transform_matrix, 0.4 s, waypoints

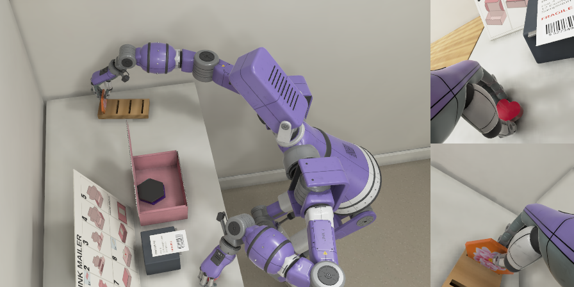R 722 -469 84, 7 -1 -100, 99 -16 7, 3, tips 15 36 125, 21 54 125, 4 54 125, -13 54 122. L 427 327 16, -1 -1 -100, -83 -56 1, 37, tips 15 -19 125, 21 -72 126, 4 -71 126, -13 -62 122. Base. Camera 566 1080 1559, -12 -64 -76, -98 18 1
right matrix: 0.155 0.985 0.070 0.722 0.988 -0.155 -0.012 -0.469 -0.001 0.071 -0.997 0.084; gripper: 0.003; thumb: 0.015 0.036 0.125; index: 0.021 0.054 0.125; middle: 0.004 0.054 0.125; ring: -0.013 0.054 0.122
left matrix: 0.560 -0.829 -0.012 0.427 -0.829 -0.560 -0.007 0.327 -0.001 0.013 -1.000 0.016; gripper: 0.037; thumb: 0.015 -0.019 0.125; index: 0.021 -0.072 0.126; middle: 0.004 -0.071 0.126; ring: -0.013 -0.062 0.122
base: 0.000 0.000 0.000

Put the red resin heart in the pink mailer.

right matrix: 0.156 0.985 0.070 0.722 0.988 -0.156 -0.012 -0.469 -0.001 0.071 -0.998 0.100; gripper: 0.000; thumb: 0.020 0.073 0.107; index: 0.020 0.036 0.116; middle: 0.005 0.042 0.119; ring: -0.012 0.049 0.120
left matrix: 0.559 -0.829 -0.017 0.427 -0.829 -0.559 -0.008 0.327 -0.003 0.019 -1.000 0.014; gripper: 0.019; thumb: 0.017 -0.042 0.119; index: 0.021 -0.058 0.122; middle: 0.004 -0.064 0.124; ring: -0.013 -0.064 0.122
